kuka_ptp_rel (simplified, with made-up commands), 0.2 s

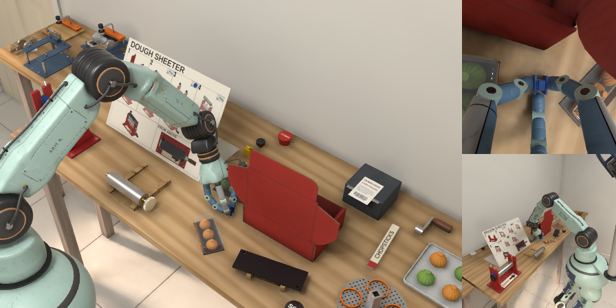R joints 58 45 94 -36 44 -152, 150 -525 870, -45 -25 -86, -53 85 3, 17, tips 0 -16 147, 14 10 148, -15 8 146. Torso joints 282. Base. Camera -907 -422 2076, 72 -8 -69, -11 -99 0

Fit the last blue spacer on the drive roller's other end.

PTP_REL {A1 -0.10, A2 -0.13, A3 -0.01, A4 0.10, A5 0.14, A6 -0.03}
GRIP(1.1)
SET_thumb({thumb_x 0.0, thumb_y -6.2, thumb_z 1.8})
SET_index({index_x 5.5, index_y 4.8, index_z 1.9})
SET_middle({middle_x 0.2, middle_y 2.4, middle_z -0.9})
